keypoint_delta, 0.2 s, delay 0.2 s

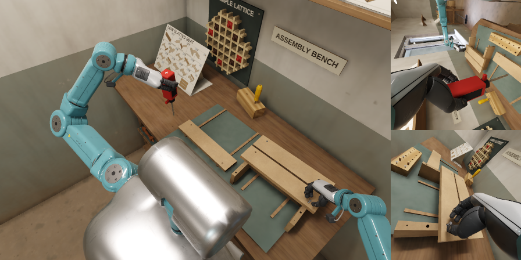R 434 819 347, -4 100 2, -20 -2 98, 17, tips 15 31 124, 24 63 125, 6 63 125. L -99 508 648, 50 62 61, -77 0 64, 36, tips 16 -21 124, 24 -72 126, 6 -71 125. Base. Camera 959, 0 77 64, 100 0 0

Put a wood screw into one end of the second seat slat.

R500494500501501496499501504t500500500i500500500m500500500 L500499500512500489488500509t504464487i498520494m499518493 B500500500
